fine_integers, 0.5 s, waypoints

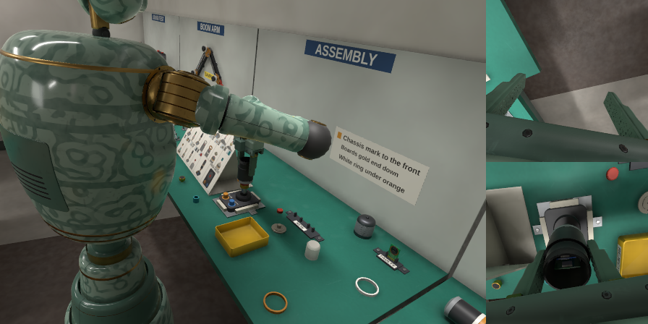R 400 -222 142, 0 0 -100, -41 -91 0, 55. L 401 400 180, 0 1 -100, -42 91 1, 110. Base. Camera -435 -657 623, 79 43 -44, 50 -86 8
39954,-22219,14182,-30716,6566,-76,5480,40094,40010,18034,-6684,30690,98,11000,0,0,0

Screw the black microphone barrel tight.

39991,-22221,14136,-23058,21308,-31,4254,40105,40026,18026,-6684,30688,93,11000,-10,12,-1
